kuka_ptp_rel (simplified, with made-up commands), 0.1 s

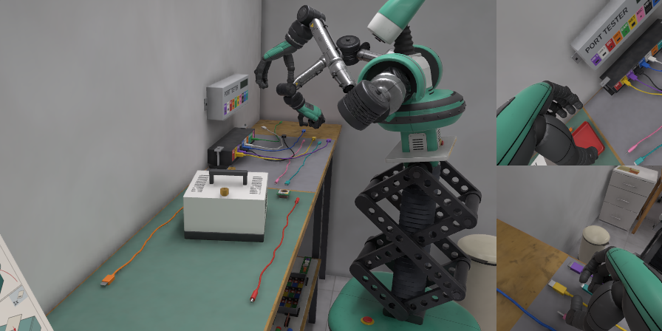R joints 115 21 -121 92 -68 109 51, 439 -179 63, 18 -42 -89, -93 -38 -1, 9, tips 18 30 106, 18 65 107, 6 43 74, -10 40 66, -21 39 59. L joints -31 84 85 132 94 -96 36, 373 332 307, 0 0 -100, -100 0 0, 61, tips 15 -9 125, 21 -85 126, 4 -85 125, -12 -86 122, -27 -87 110. Torso joints 194. Base. Camera -232 1736 538, 42 -85 -30, -89 -45 1

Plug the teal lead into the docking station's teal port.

R: PTP_REL {A1 -1.00, A2 -0.04, A3 0.18, A4 -0.25, A5 1.68, A6 -0.93, A7 3.53}
R: GRIP(9.2)
L: GRIP(60.7)
